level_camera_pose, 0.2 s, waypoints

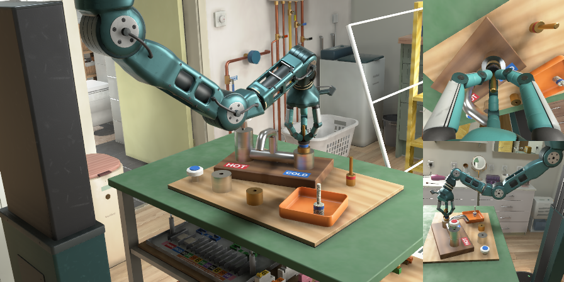R 232 493 1445, 1 100 1, -21 1 -98, 6, tips 0 -11 150, 10 6 150, -9 5 150. Base. Camera 631, -2 32 95, 100 6 0
R558623611501600501479501402006t500500500i500500500m500500500 B500500500

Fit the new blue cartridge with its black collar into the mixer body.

R558623611500600500479500402013t500495501i504502501m496503501
